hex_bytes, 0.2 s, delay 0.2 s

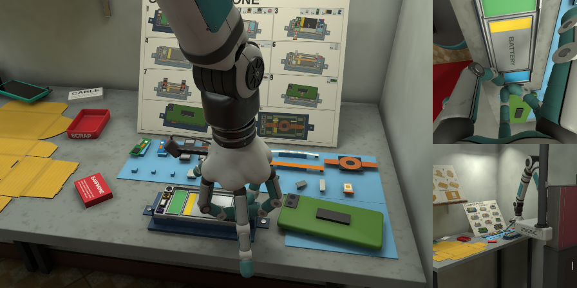R 23 451 457, 7 100 2, 94 -7 32, 12, tips 0 -14 133, 112 -37 129, 9 11 132, -8 11 132, -111 -36 131. Base. Camera 485, -2 57 82, 100 4 0

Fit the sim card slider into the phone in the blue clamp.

7FD87E7DE8617FF800EBA800800800800800800800800800800800800800800800800800800
